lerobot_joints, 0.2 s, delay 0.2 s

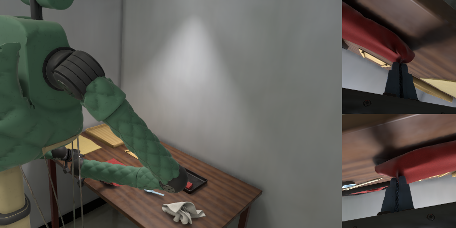R joints 37 27 -113 118 -27 -98 109, 386 12 57, 81 1 -59, -1 100 0, 2. L joints -39 24 -19 125 -35 -38 70, 384 217 56, 81 0 -59, -19 95 -26, 2. Torso joints 936. Base. Camera -443 -1088 957, 71 60 -35, 67 -74 9
{"right_j1.pos": 36.7, "right_j2.pos": 26.9, "right_j3.pos": -113.5, "right_j4.pos": 118.1, "right_j5.pos": -27.1, "right_j6.pos": -98.4, "right_j7.pos": 108.7, "right_grip.pos": 2, "left_j1.pos": -38.6, "left_j2.pos": 23.8, "left_j3.pos": -19.3, "left_j4.pos": 125.2, "left_j5.pos": -34.9, "left_j6.pos": -37.9, "left_j7.pos": 70.4, "left_grip.pos": 2, "t1.pos": 936.1, "forward.pos": 0.0, "left.pos": 0.0, "turn_left.pos": 0.0}

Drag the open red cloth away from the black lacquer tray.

{"right_j1.pos": 34.3, "right_j2.pos": 25.9, "right_j3.pos": -115.4, "right_j4.pos": 115.4, "right_j5.pos": -30.8, "right_j6.pos": -99.4, "right_j7.pos": 110.6, "right_grip.pos": 4, "left_j1.pos": -42.0, "left_j2.pos": 20.6, "left_j3.pos": -17.5, "left_j4.pos": 122.4, "left_j5.pos": -41.6, "left_j6.pos": -31.8, "left_j7.pos": 73.6, "left_grip.pos": 3, "t1.pos": 936.1, "forward.pos": 0.0, "left.pos": 0.0, "turn_left.pos": 0.0}
